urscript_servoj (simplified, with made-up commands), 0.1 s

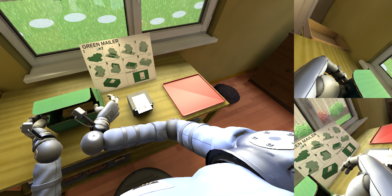R joints 37 0 -77 105 -41 -113 147, 499 53 148, 86 29 -43, 35 -93 6, 55, tips 14 12 125, 23 82 125, 7 82 125, -10 41 65, -22 39 59. L joints -8 13 -3 124 -38 -54 128, 535 322 127, 95 -14 -27, -14 -99 2, 0, tips 16 -40 124, 21 -53 125, 5 -53 127, -12 -45 121, -29 -50 110. Torso joints 603. Base. Head -20 52. Camera 121 -26 588, 58 -21 -78, -34 -94 0
right: servoj([0.6375, 0.0011, -1.3400, 1.8336, -0.7093, -1.9721, 2.5611])
right: rq_move(108)
right: set_thumb([0.014, 0.012, 0.125])
right: set_index([0.023, 0.082, 0.125])
right: set_middle([0.007, 0.082, 0.125])
right: set_ring([-0.010, 0.041, 0.065])
right: set_little([-0.022, 0.039, 0.059])
left: servoj([-0.1450, 0.2201, -0.0565, 2.1558, -0.6589, -0.9404, 2.2423])
left: rq_move(255)
left: set_thumb([0.016, -0.040, 0.124])
left: set_index([0.021, -0.053, 0.125])
left: set_middle([0.005, -0.053, 0.127])
left: set_ring([-0.012, -0.045, 0.121])
left: set_little([-0.029, -0.050, 0.110])
set_torso([0.603])
set_base([0.000, 0.000, 0.0000])
set_head([-0.3518, 0.9012])

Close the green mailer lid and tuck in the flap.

right: servoj([0.6237, 0.0573, -1.2660, 1.9472, -0.6493, -1.9205, 2.3679])
right: set_thumb([0.015, 0.012, 0.125])
right: set_index([0.024, 0.082, 0.125])
right: set_ring([-0.010, 0.040, 0.066])
right: set_little([-0.022, 0.039, 0.060])
left: servoj([-0.1459, 0.2202, -0.0588, 2.1508, -0.6533, -0.9410, 2.2411])
left: rq_move(254)
left: set_thumb([0.021, -0.054, 0.119])
left: set_index([0.020, -0.048, 0.123])
left: set_middle([0.005, -0.043, 0.121])
left: set_ring([-0.012, -0.045, 0.120])
left: set_little([-0.030, -0.049, 0.110])
set_base([0.000, 0.000, -0.0003])
